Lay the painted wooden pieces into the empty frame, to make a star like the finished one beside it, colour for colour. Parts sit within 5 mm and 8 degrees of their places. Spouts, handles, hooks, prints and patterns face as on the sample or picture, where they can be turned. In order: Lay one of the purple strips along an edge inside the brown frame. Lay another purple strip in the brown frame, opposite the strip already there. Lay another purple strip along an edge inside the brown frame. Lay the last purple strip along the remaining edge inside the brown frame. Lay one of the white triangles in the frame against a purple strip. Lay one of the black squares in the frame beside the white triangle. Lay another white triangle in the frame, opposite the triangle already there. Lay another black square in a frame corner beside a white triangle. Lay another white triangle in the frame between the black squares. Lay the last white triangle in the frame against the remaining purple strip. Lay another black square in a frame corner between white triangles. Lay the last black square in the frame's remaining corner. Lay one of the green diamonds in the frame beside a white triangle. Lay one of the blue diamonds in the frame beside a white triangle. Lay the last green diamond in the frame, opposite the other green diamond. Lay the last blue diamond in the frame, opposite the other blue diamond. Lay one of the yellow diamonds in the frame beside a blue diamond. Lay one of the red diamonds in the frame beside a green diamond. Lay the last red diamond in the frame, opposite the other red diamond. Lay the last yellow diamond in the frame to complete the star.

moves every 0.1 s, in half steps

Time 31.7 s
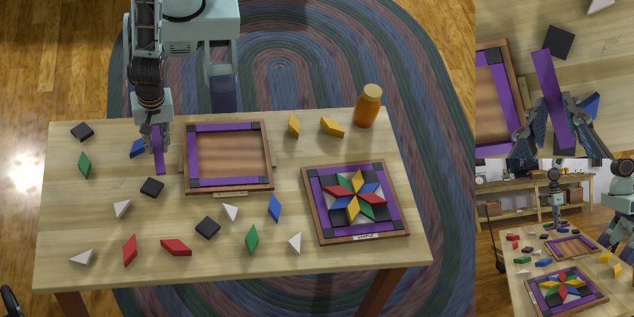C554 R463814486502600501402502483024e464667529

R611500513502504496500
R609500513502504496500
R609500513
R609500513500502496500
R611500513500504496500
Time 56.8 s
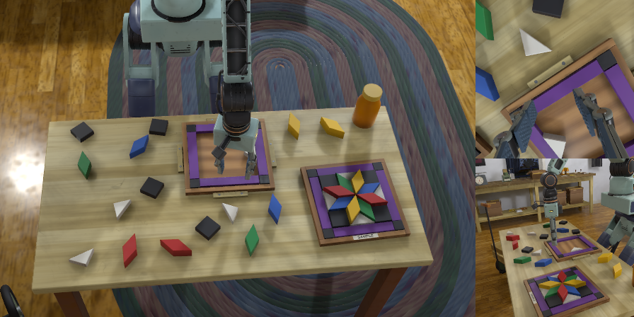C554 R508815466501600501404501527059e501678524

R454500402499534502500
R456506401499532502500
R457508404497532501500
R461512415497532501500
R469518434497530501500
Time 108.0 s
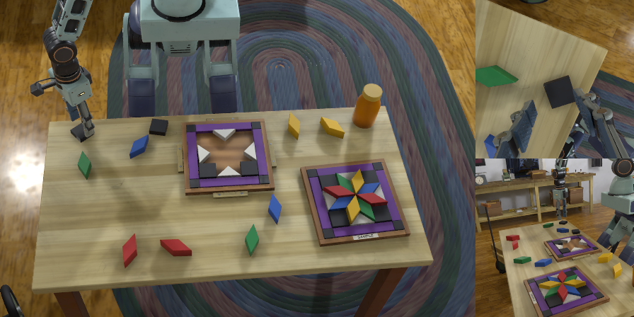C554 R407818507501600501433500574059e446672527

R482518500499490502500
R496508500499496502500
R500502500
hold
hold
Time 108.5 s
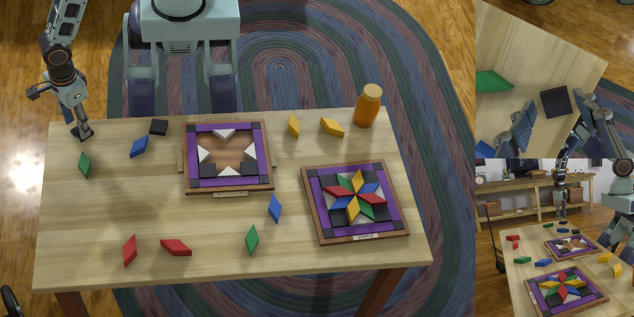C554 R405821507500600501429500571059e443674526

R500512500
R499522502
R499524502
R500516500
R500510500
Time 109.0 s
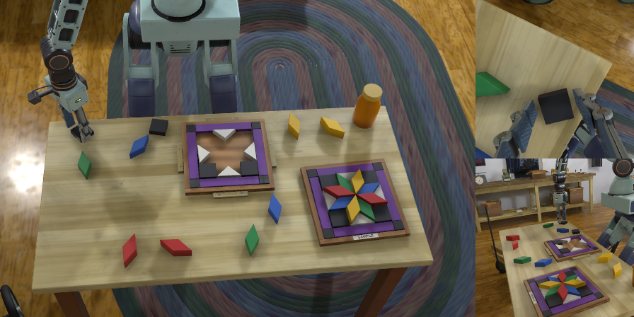C554 R405825507500600501429500571059e441677524

R500504500
hold
hold
R500500500500500500482
hold
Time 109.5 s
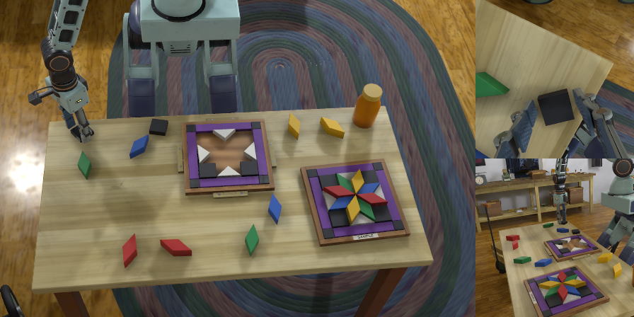C554 R405825507500600501429500571055e440677524

hold
hold
R500500500500500500493
hold
R500498500
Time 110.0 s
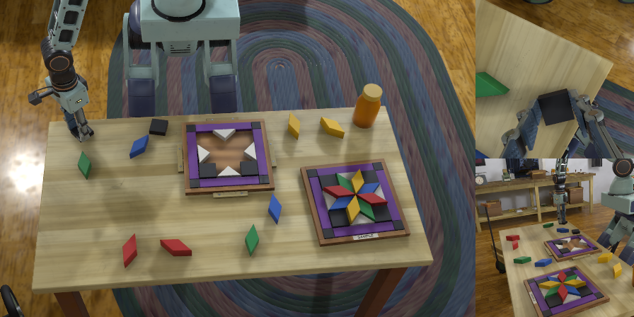C554 R405825507500600501429500571044e440677524

R500488500
R503474499
R518458500500490500500
R538450499500478500500
R569456495502474501500
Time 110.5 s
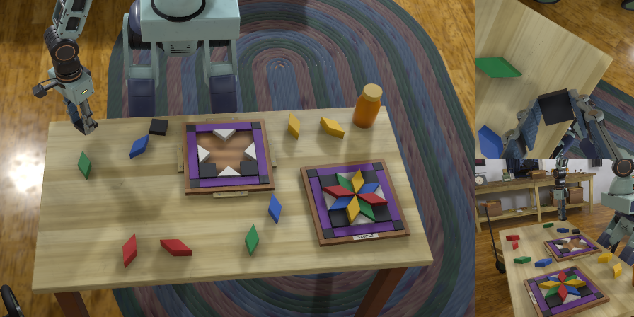C554 R409817507500600500424500565044e447671529

R595468492502472501500
R610480493500472500500
R612490494500474500500
R613498492501474498500
R613500492501472498500
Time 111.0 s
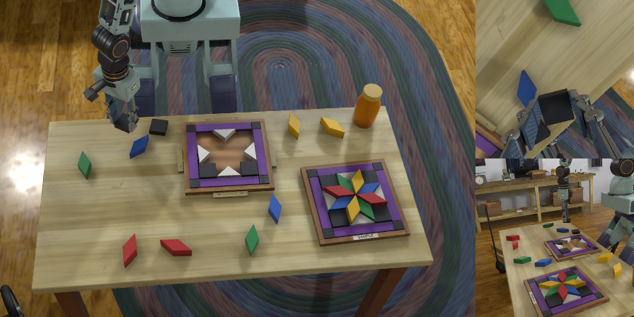C554 R439812504499600501409499542044e463664534

R612500494501472498500
R614500493500472500500
R614500493500474500500
R613500492501474498500
R610504493501472498500
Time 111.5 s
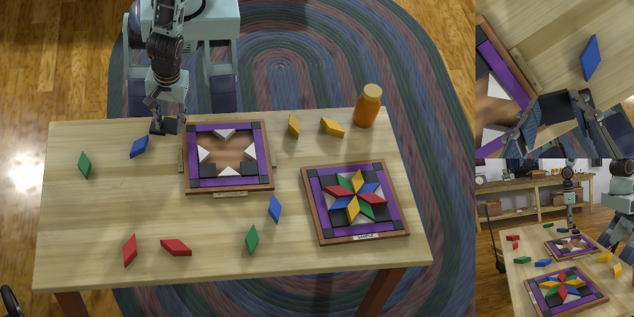C554 R467812503498600501402498519044e479662537

R610508493501472498500
R596514495501474498500
R573518495499474497500
R546520497499478497500
R525520499501482498500
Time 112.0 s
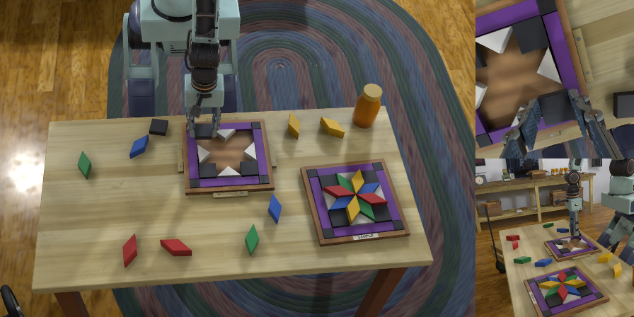C554 R489816502498600501400498495044e490665535

R510512498
R501504498
R500500500498500499500
hold
hold
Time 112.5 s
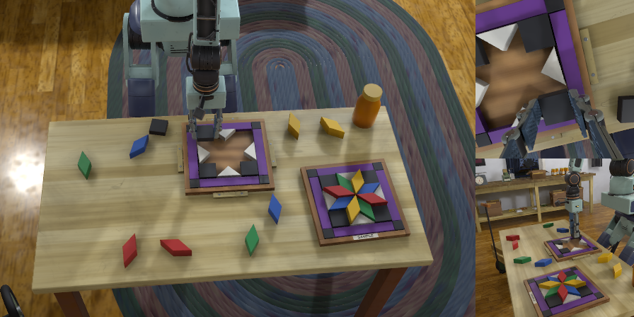C554 R490818501499600501400499491044e490666534

R498500499
R498504499499500502500
R500508500
R500510500501500503500
R500512500
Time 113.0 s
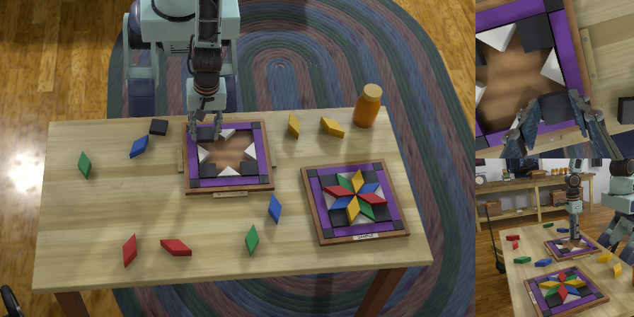C554 R490820501498600501400498491044e491667533

R500512500
R500510500
R500508500
R500510500
R500512500
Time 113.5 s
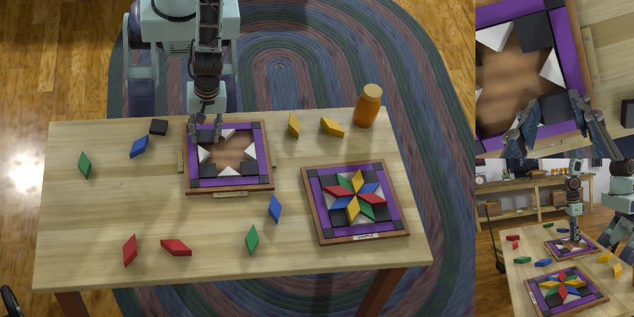C554 R490823501497600501400498491044e492669530

R500510500
hold
R500502500
hold
hold
R500500500
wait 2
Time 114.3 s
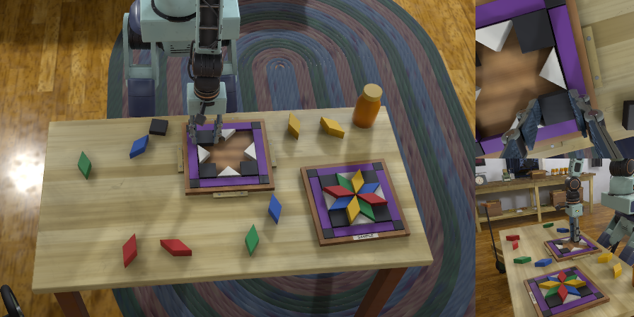C554 R490823501498600501400498491044e492670529

hold
R500500500500500500510
R500500500500500500508
hold
hold
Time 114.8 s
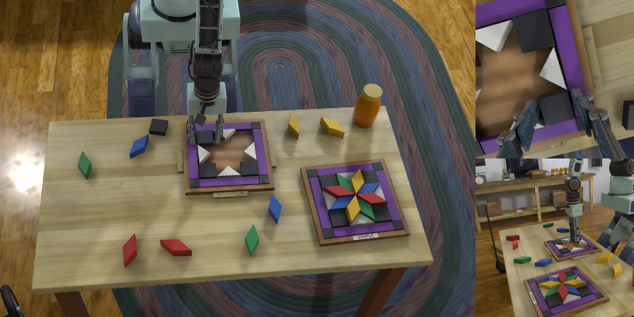C554 R490823501498600501400498491052e492670529

R500496500
R500486500
R492476503500502500500
R476466508500506500500
R453466515498510499506
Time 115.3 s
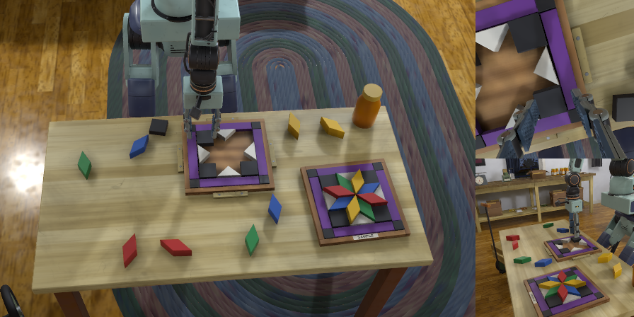C554 R487818502498600500400498494052e490666533

R427476523499512497500
R409488527501514498500
R404498529502514501500
R408506529500512500500
R426516524500512500500
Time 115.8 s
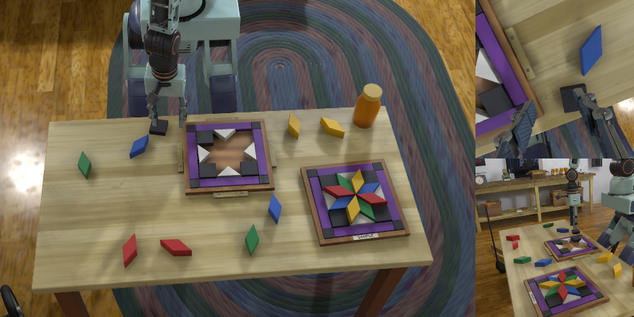C554 R463816510500600500400500506058e473662536

R445522518500512500500
R471524510502510501500
R487520505502508501500
hold
hold
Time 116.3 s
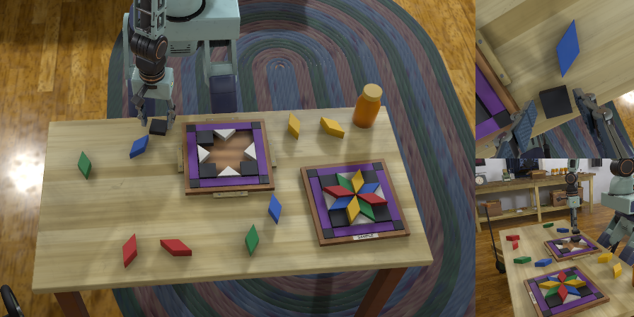C554 R458821512500600501401500513058e466665531

hold
R499512497
R499522497
R500522500
R500516500
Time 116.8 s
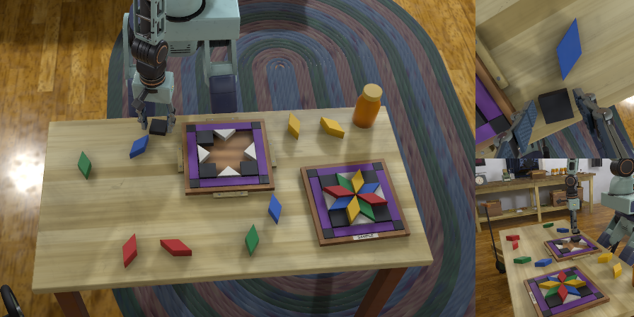C554 R458824512500600501401499513058e465668528

R500510500
hold
R500502500
R500500500498500499482
R500500500
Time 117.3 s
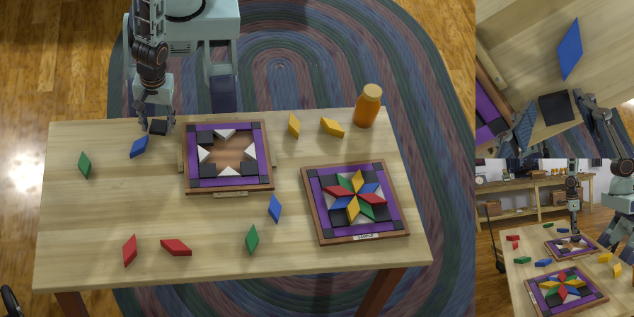C554 R458825512500600500401500513054e463669526

R500500500500500500500
hold
hold
hold
R499498502500500500493
R499488502500500500504
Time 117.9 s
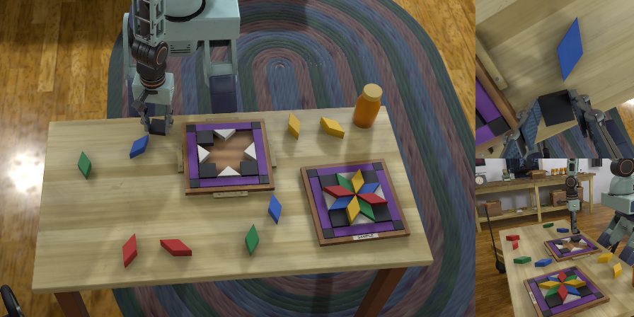C554 R458825512500600501401500513044e463669527

R503474499
R517460497500496500500
R538452496500492500500
R566454492500492500500
R594466490500492500500
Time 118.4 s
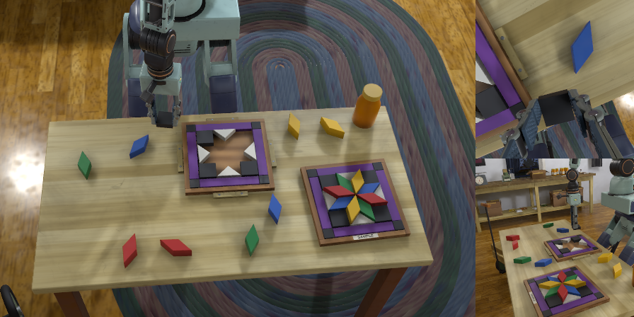C554 R465815511500600500400500509044e473662538

R606482487500490500500
R609490486501490498500
R612496485501492498500
R613500486501492498500
R613506487501490498500
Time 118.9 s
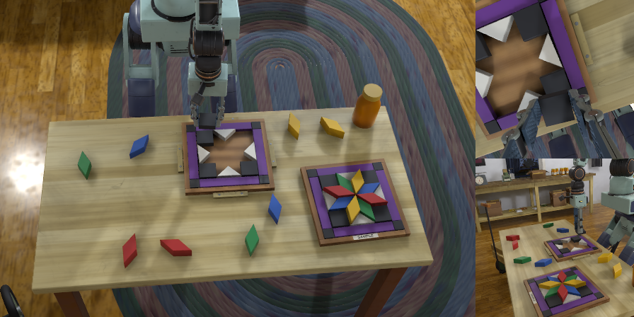C554 R494812507499600501400499501044e491662542

R606508487499490497500
R592514489499490497500
R573518491499492497500
R546522493501494498500
R521520497501494498500
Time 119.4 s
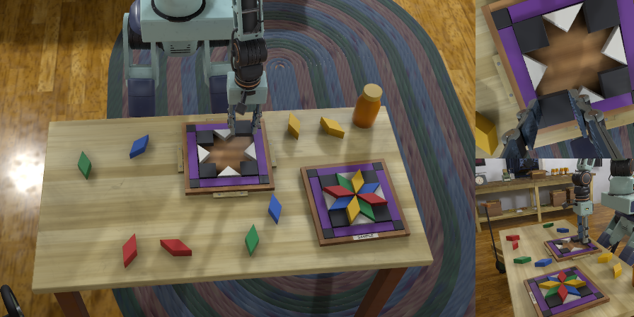C554 R515816504500600501400500493044e503667540

R507512499
hold
R500500500
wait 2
R499504497
R499510497499500497500
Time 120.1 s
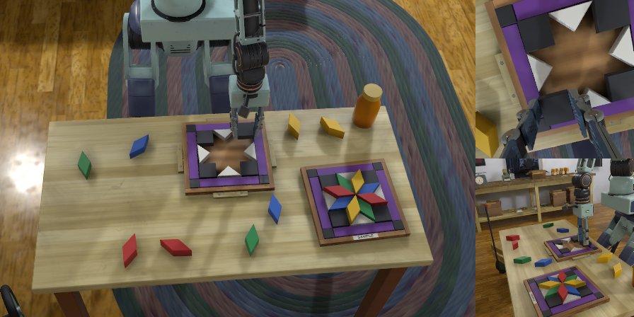C554 R517818504500600501400500491044e504669538

R501512498
R500510500
R500510500
R500510500
R500510500
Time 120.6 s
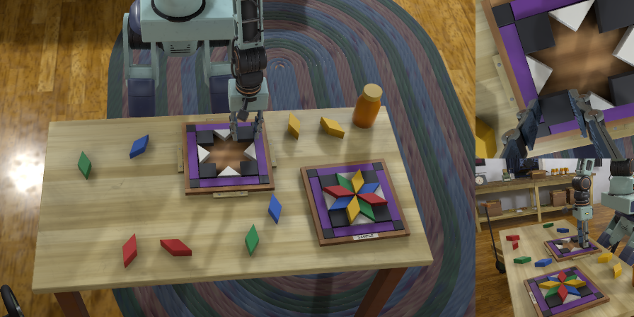C554 R517821503501600500400502491044e504670535

R500510500
R500510500
R500510500
hold
hold
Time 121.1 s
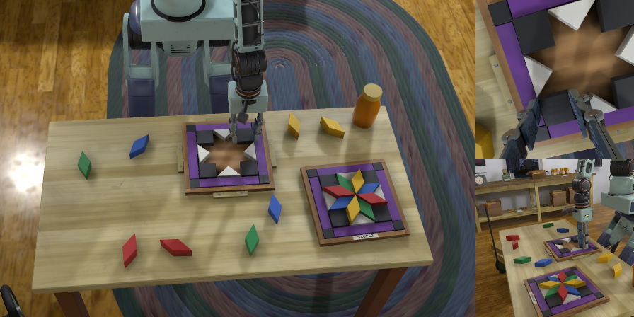C554 R517824503501600500400501491044e504672533

R500502500500500500510
R500502500500500500508
hold
hold
R500498500
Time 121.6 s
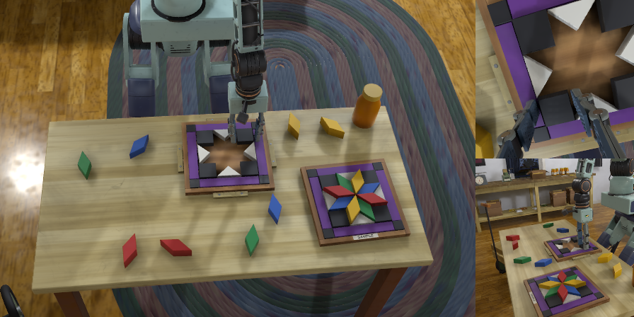C554 R517824503501600500400501491052e505672533

R500488500
R496476500
R476468495500502500500
R452468488502506501492
R425474482500506500500
